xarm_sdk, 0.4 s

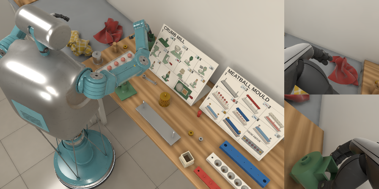R 702 -186 975, 21 -36 -91, 86 52 0, 40, tips 16 20 124, 24 75 125, 7 75 125. L 438 269 1084, 30 -73 -62, -93 -37 -2, 96, tips 15 12 123, 24 -105 124, 6 -106 125. Base. Camera -435 -715 2150, 50 26 -83, 47 -88 1
right.set_servo_cartesian([701.6, -186.5, 974.7, -179.7, 25.0, 121.2])
right.set_gripper_position(354)
right.move_thumb(15.5, 20.0, 124.1)
right.move_index(23.5, 75.0, 125.2)
right.move_middle(6.7, 75.0, 125.1)
left.set_servo_cartesian([437.7, 268.5, 1084.5, -177.8, -52.0, -70.1])
left.set_gripper_position(850)
left.move_thumb(15.1, 12.1, 123.1)
left.move_index(24.1, -105.4, 124.4)
left.move_middle(6.0, -106.2, 125.3)
base.move(0.0, 0.0, 0.0)

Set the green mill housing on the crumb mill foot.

right.set_servo_cartesian([693.3, -184.7, 1065.9, -179.9, 25.0, 122.9])
right.set_gripper_position(221)
right.move_thumb(17.4, 48.7, 115.2)
right.move_index(21.8, 58.4, 121.3)
right.move_middle(6.3, 59.5, 120.3)
left.set_servo_cartesian([437.2, 268.6, 1084.8, -177.7, -52.0, -70.1])
left.move_thumb(15.1, 11.9, 123.1)
left.move_index(23.7, -105.5, 124.3)
base.move(-0.2, -0.1, 0.0)
